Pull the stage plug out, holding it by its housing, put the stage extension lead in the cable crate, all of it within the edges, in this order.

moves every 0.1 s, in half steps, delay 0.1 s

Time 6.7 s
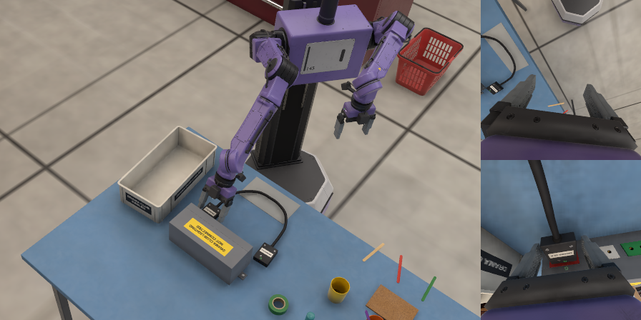C548 R508901544474591467578500437063e559804621 L622841592500600500596500527094e660783667

R502500499500500500490
R504498501500500500490
R512496511500500498490
R521492522502500499500
R531490534e527474515
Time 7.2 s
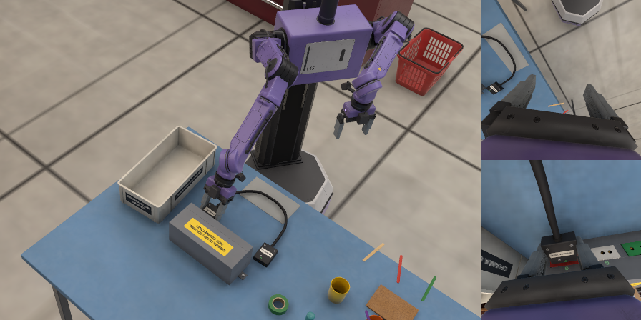C548 R508901544474591467578500437055e560804621 L622841591500600500596500527094e660783667

R540488547503500497500e531472518
R547488557e530470520
R547488557
R530488536 L510494511
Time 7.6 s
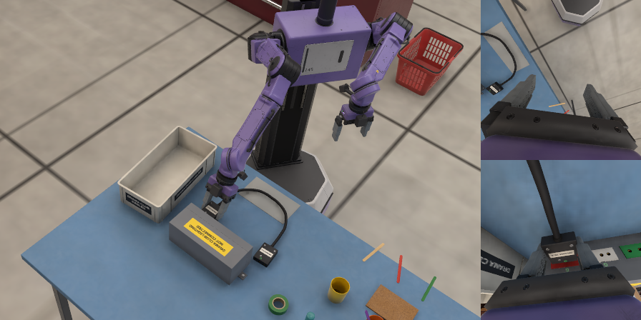C548 R511901548474591467578500437055e564800624 L621842590501600501596499527094e660783667

R508498510
L492504492
R497504497
hold
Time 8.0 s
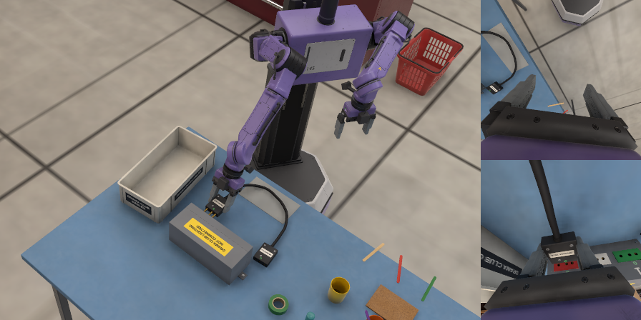C548 R514900552475592468578500437055e565798625 L622841591500600500596500527094e660783667

hold
hold
hold
hold
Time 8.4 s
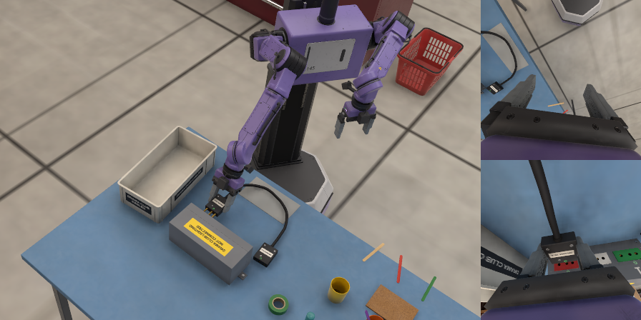C548 R515899552475591468578500437055e565798625 L622841592500600500596500527094e660783667

R504498501
hold
R504496501
L500500500
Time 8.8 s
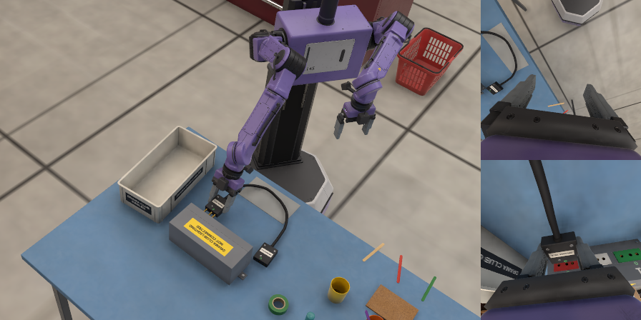C548 R515899552475591468578500437055e565798625 L622841592500600500596500527094e660783667

hold
hold
R500478498497498503500
R500446494492494506500
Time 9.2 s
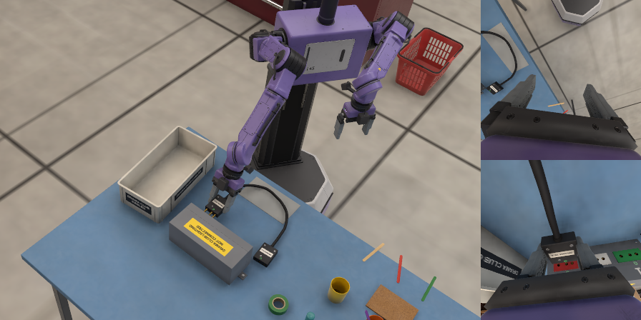C548 R515899552475591468578500437055e565798625 L622841592500600500596500527094e660783667

R497410487487492511500
R494384484482490514500
R494368482477488517500
R495362480477486517500
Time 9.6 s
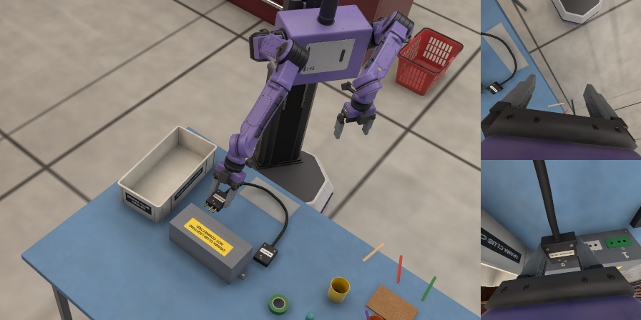C548 R514888550472588462580500440055e567792630 L622841592500600500596500527094e660783667

R495360478475486516500
R493360478476486515500
R493358480476486515500e505448553
R495358480476486515500e503452552
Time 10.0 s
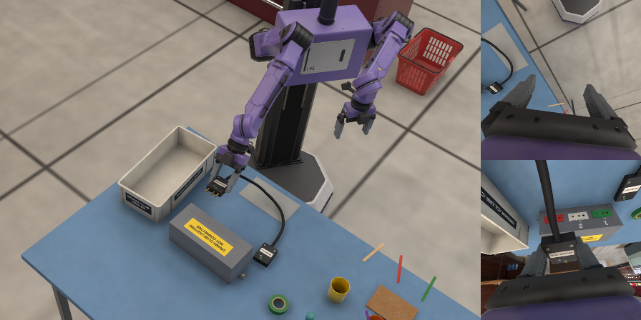C548 R513864546467578447585500447055e569781639 L622841592500600500596500527094e660783667

R495358480476488515500
R497358481474488514500
R497358481474486514500
R497358481474486512500
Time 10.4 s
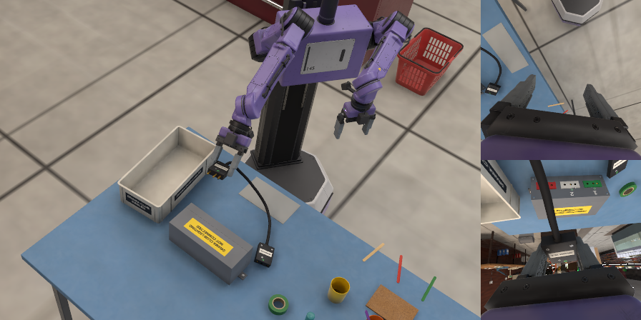C548 R512841543466567434589500454055e569773647 L622841592500600500596500527094e660783667

R497358481474486512500
R497358481472486512500
R497356481472486512500
R497356481473486510500
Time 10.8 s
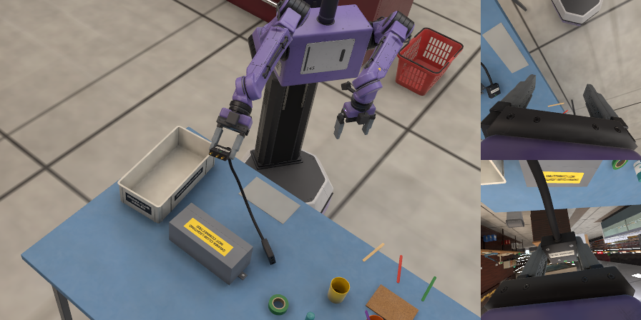C548 R512817539467554422592500461055e565767656 L622841592500600500596500527094e660783667

R499356481473486510500
R499356481473486510500
R498358483471486509500
R498358483471488507500
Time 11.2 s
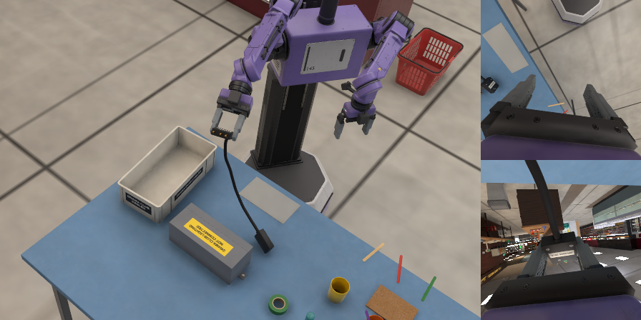C548 R511793536471539412595500469055e558763662 L622841592500600500596500527094e660783667

R499372487474488506500
R499394489480490505500e471496507
R500430494486494505500e481500503
R501462496e492500500
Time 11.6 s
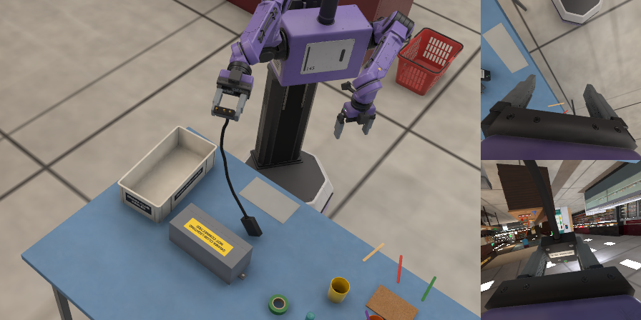C548 R511772533476524406597500476055e552761664 L622841592500600500596500527094e660783667

R502484499496498501500e496500501
hold
hold
hold
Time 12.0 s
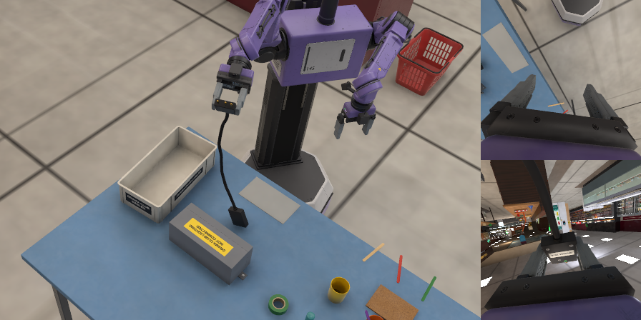C548 R511767532478521405597500477055e550761664 L622841592500600500596500527094e660783667

hold
hold
R501494502
R504464501500506500500
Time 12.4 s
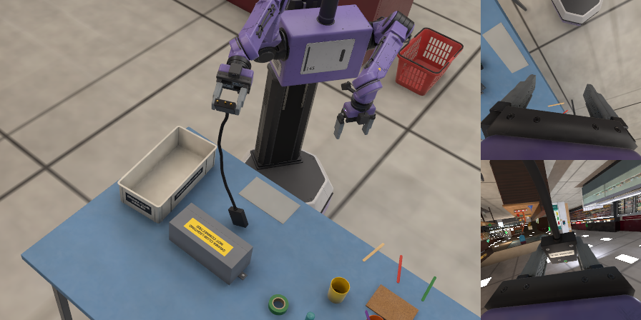C548 R511767532478521405597500477055e550761664 L622841592500600500596500527094e660783667

R508428502500510500500
R503390505500514500500
R491370510500514500500
R464366520500514500500
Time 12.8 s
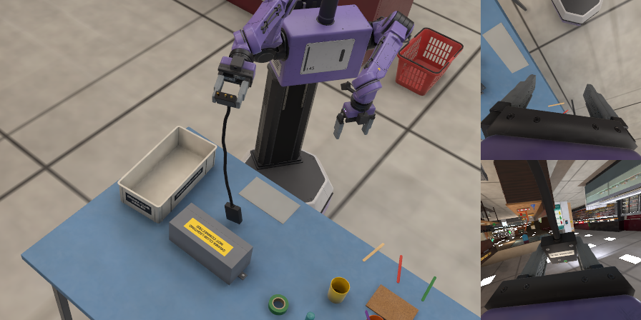C548 R511758532474521406596500473055e556763661 L622841592500600500596500527094e660783667

R435376529500516500500
R403404540498516500500
R383430547498516501500
R371460552498514501500
